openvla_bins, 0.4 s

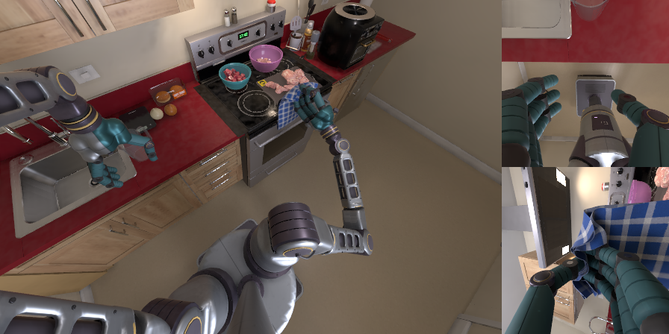R 267 -395 919, -51 -86 9, -19 22 96, 1, tips 0 -13 232, 37 5 233, 0 16 237, -37 6 233. L -464 -5 698, -1 50 86, 80 -51 31, 120, tips 0 76 232, 37 -73 234, 0 -73 235, -37 -73 234. Camera 1747, 0 -49 -87

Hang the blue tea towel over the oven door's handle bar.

169 116 165 128 132 135 0 128 128 128 128 128 128 128 128 128 128 128 128 128 128 128 128 128 128 153 128 128 128 128 128 128 128 128 128 128 128 128
